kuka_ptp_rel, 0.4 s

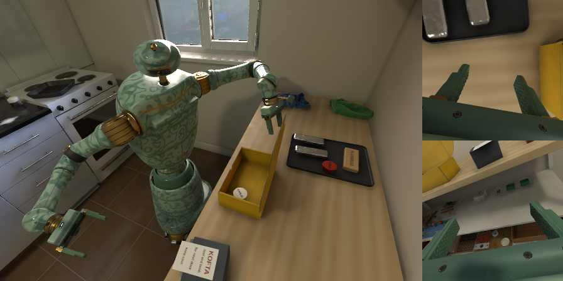R joints -47 19 65 104 -65 86 -107, 219 -516 18, 89 40 -22, 37 -91 -19, 110. L joints 112 60 -88 117 -127 100 20, 538 257 120, 32 -6 -94, -13 -99 2, 70. Torso joints 200. Base. Camera 770 -485 670, -50 59 -63, 80 60 -7

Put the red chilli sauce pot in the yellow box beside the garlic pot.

R: PTP_REL {A1 -0.03, A2 -0.05, A3 0.03, A4 0.06, A5 0.01, A6 0.01, A7 -0.02}
L: PTP_REL {A1 -3.57, A2 -9.44, A3 1.18, A4 -22.35, A5 3.42, A6 -9.67, A7 -16.44}
